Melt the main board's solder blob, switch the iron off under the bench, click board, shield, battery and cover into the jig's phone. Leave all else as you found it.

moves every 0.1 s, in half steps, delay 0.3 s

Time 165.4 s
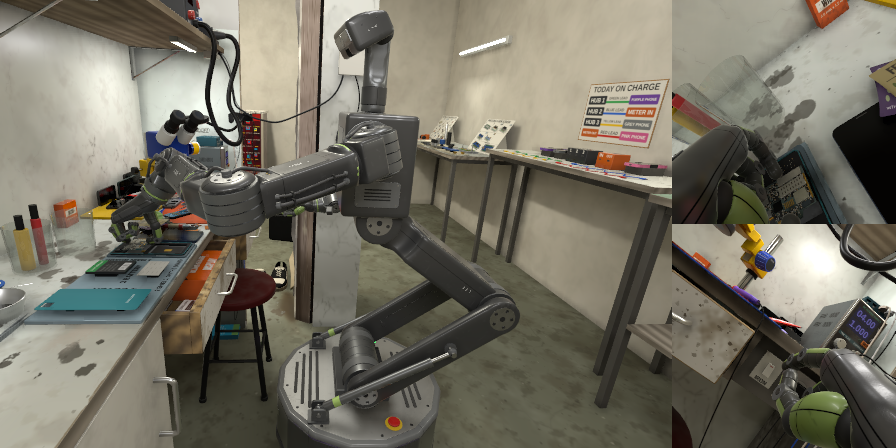C518 R456614602430571490430429490000t533578595i529610621m506540564r490538559l478538554e568556604 L393588452499600506600500509021t517479607i517429608m506455565r490458558l478459552e465543390

hold
hold
hold
Lt499499499i500503499
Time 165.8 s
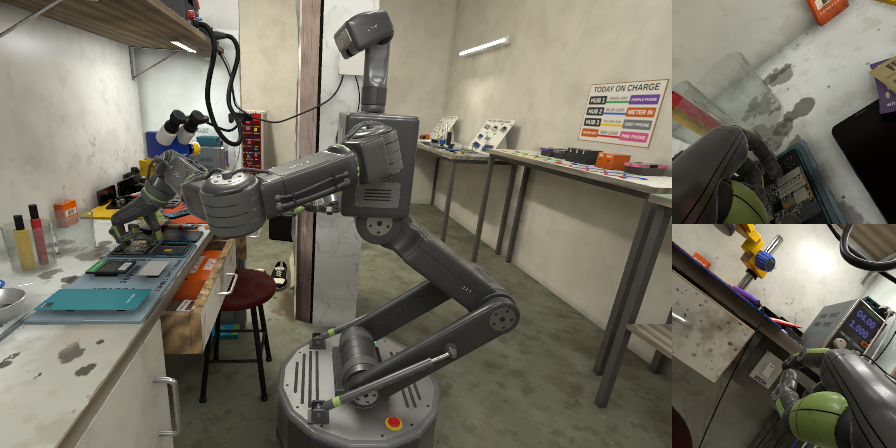C518 R456614602430571490430429490000t533578595i529610621m506540564r490538559l478538554e568556604 L393590451499600506600500509021t517479607i517429608m506455565r490458558l478459552e466544390

Lt500501500i500501500
Lt500502500i500498500
Lt500504500i500496500
Lt500503500i500495500m500501502r500500502l500501501
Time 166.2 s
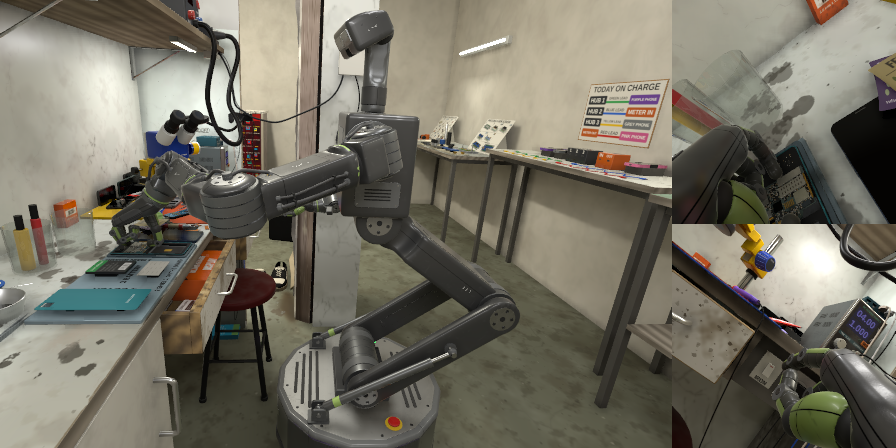C518 R456614602430571490430429490000t533578595i529610621m506540564r490538559l478538554e568556604 L393590451499600506600500509021t517479607i517429608m506455565r490458558l478459552e466544390

Lt499501500i499497500m500501505r500500503l500502503
L502496499m500501507r500500504
L510488501497500497500m500500506r500500504l501502503
L518486501496500493500m500500504l501501503
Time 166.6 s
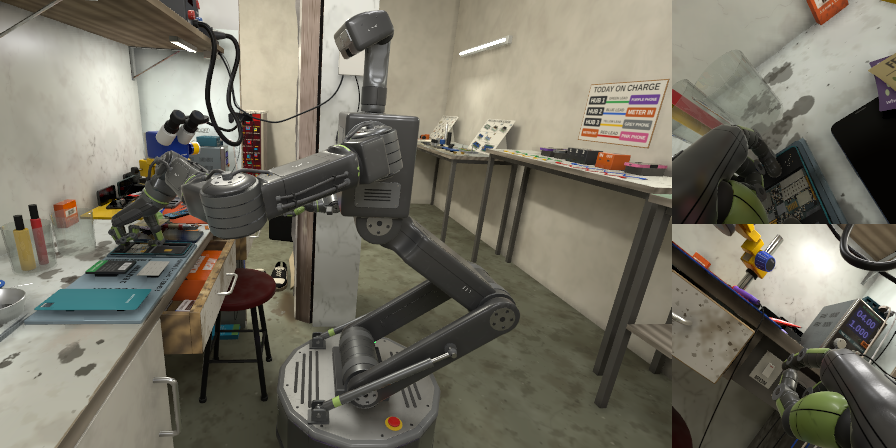C518 R456614602430571490430429490000t533578595i529610621m506540564r490538559l478538554e568556604 L393590451499600506600500509027t517482607i517425608m506456566r490459559l478459553e466544390

L526490505494502490500r500500502
L524502505494502490500r500500502l500500502e495488503
L516512502m500500501
L506516500499500498500
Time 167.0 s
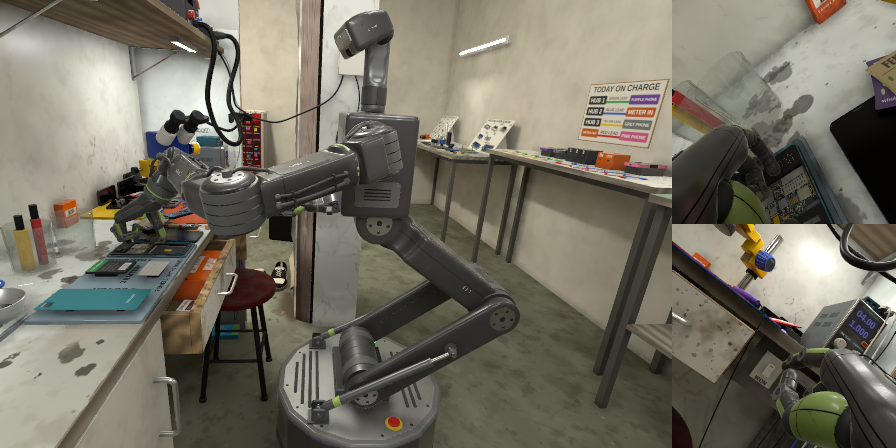C518 R456614602430571490430429490000t533578595i529610621m506540564r490538559l478538554e568556604 L396588452502600504600498509026t516482607i516425608m506456573r490459563l479462557e466543390

L502518499499500498500r500501501l500499501
L500512500
Lr500501501
hold
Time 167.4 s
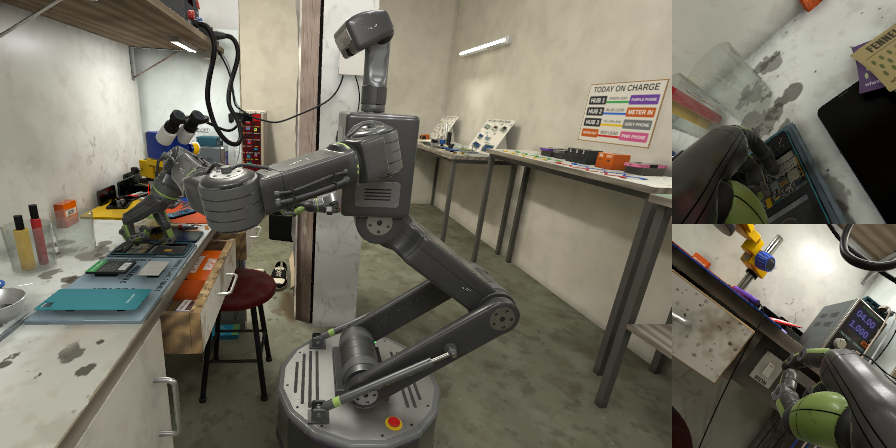C518 R456614602430571490430429490000t533578595i529610621m506540564r490538559l478538554e568556604 L400590452506600501599494508026t516482607i516425608m506456574r490459565l478462559e465542390

Li500499501
hold
L501496498t500502500i499496501
L501476498
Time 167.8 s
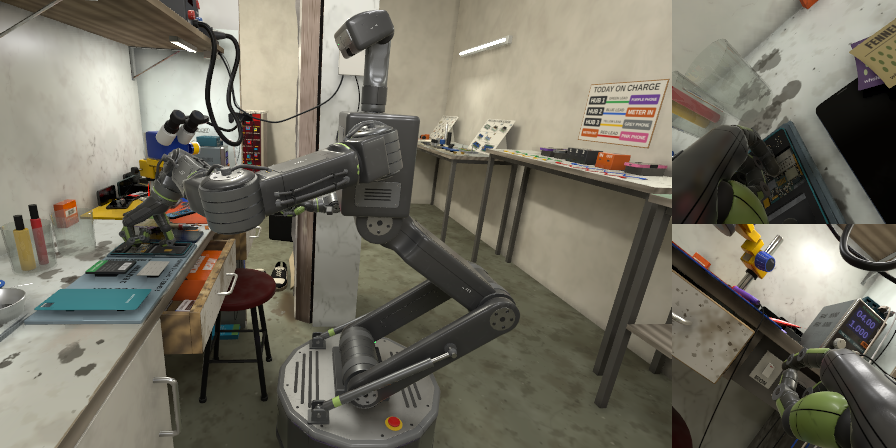C518 R456614602430570490430429490000t533578595i529610621m506540564r490538559l478538554e567556604 L400590452506600501599494508026t516482607i516425607m506456574r490460566l478461559e465542390

L506462485500500508500
L520466466498500520500i500499500
L532478445497500526500i500501500
L537484434498500529500
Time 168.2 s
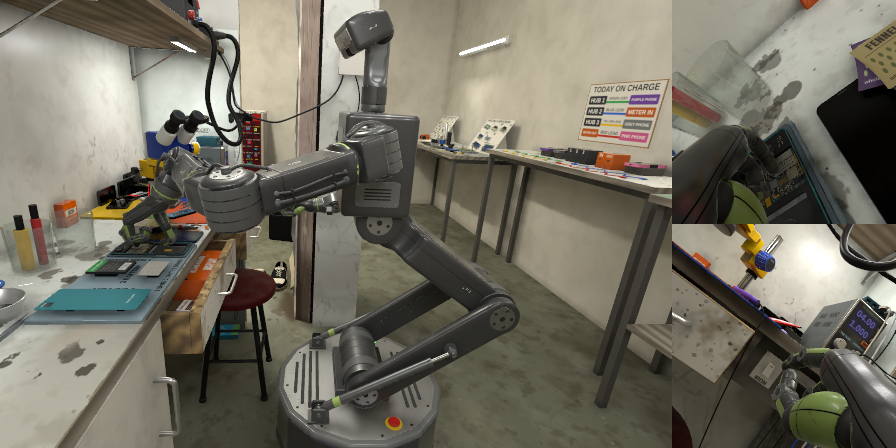C518 R456614602430571490430429490000t533578595i529610621m506540564r490538559l478538554e568556604 L400588452507600501599493508029t516483607i516422608m506456574r490460566l478461559e465542390

L539492428498500522500
L541500422498500506500
L536506425500502492500e567474453
L530512432504502480500
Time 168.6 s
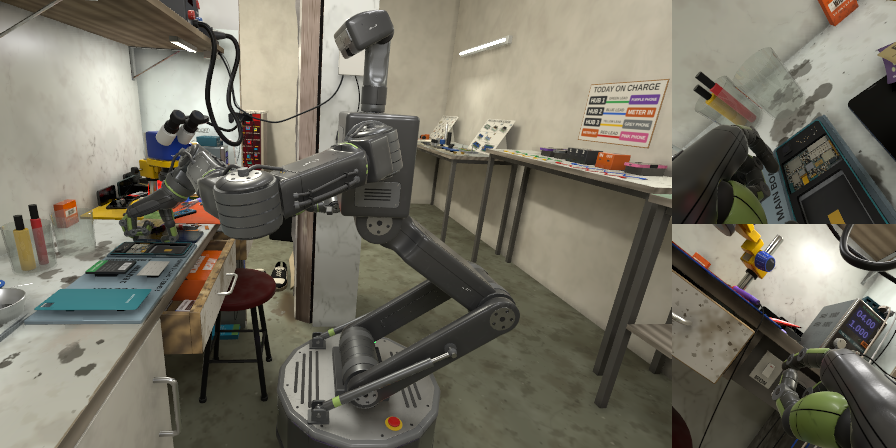C518 R456614602430570490430429490000t533578595i529610621m506540564r490538559l478538554e568556604 L405583442488599499599512508029t516484607i516422608m506456574r490460566l478461559e476541379

L524512444502500478500
L516508459501498482500
L508504477501500488500
L502502492
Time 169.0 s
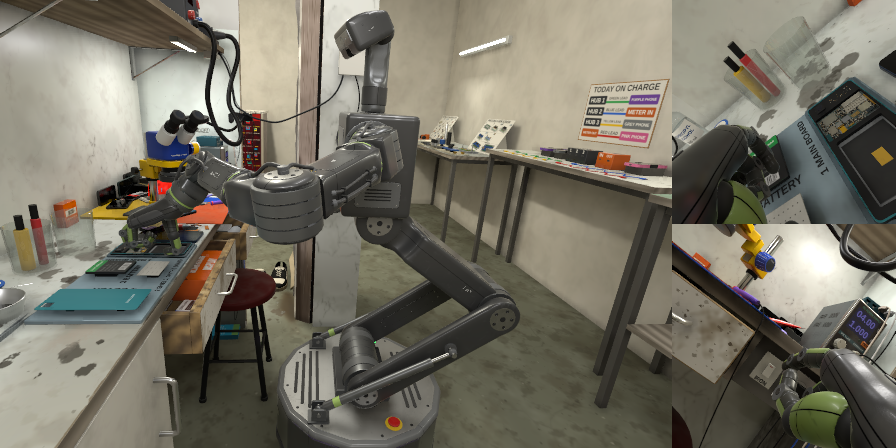C518 R456613602430570490430429490000t533578595i529610621m506540564r490538559l478538554e568556604 L414584425493600500599507508029t516484607i516422608m506456574r490460566l478461559e493536367

hold
hold
hold
L498508499
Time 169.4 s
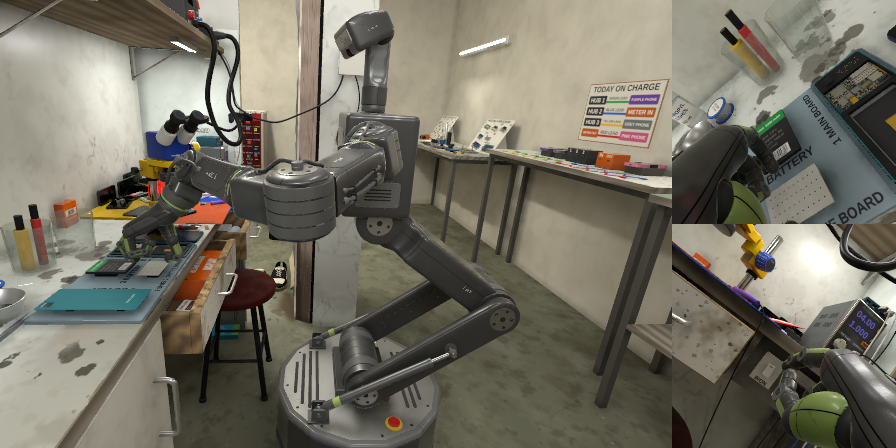C518 R456613602430570490430429490000t533578595i529610621m506540564r490538559l478538554e568556604 L416585421500600500600500508029t516484607i516422608m506456574r490460566l478461559e494535367

L498518499
L499520502498500501500
L499516502
L499510502500498500500
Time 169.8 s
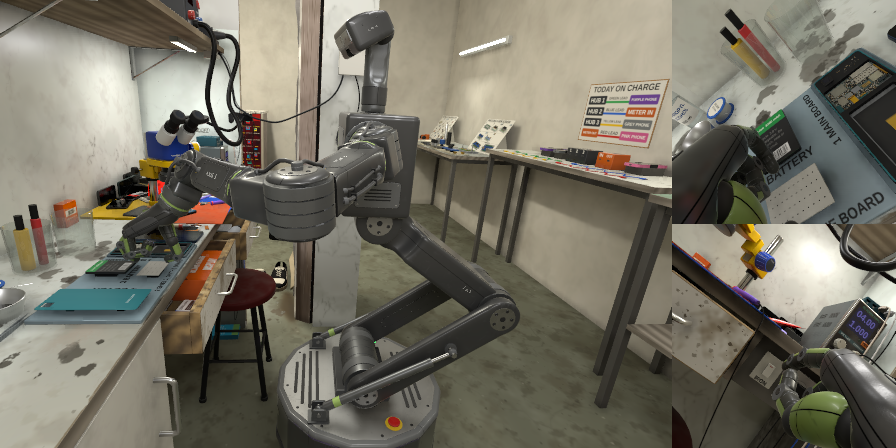C518 R456613602430570490430429490000t533578595i529610621m506540564r490538559l478538554e568556604 L416586421500600500600500508029t516484607i516422608m506456574r490460566l478461559e494536367

hold
L498500499500500500500
hold
Lt501495500i501505500
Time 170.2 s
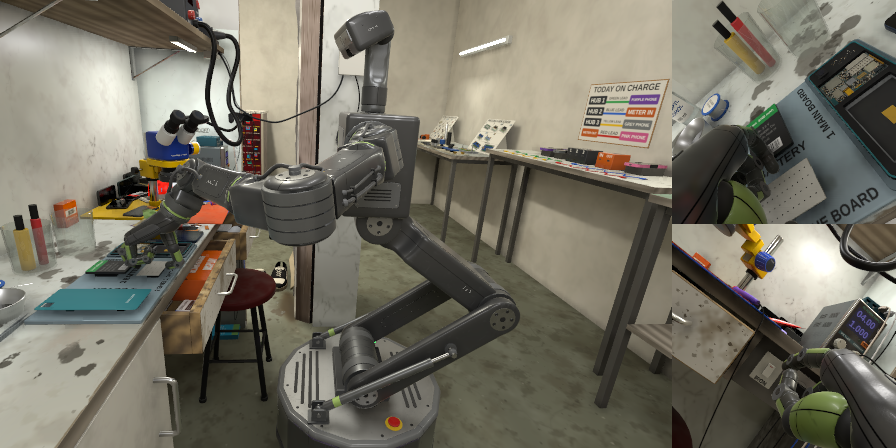C518 R456613602430570490430429490000t533578595i529610621m506540564r490538559l478538554e568556604 L416589421500600500600500508029t516484607i516422608m506456574r490460566l478461559e494537367

hold
Li501505500
Lt500497500i500505500
Li500504500
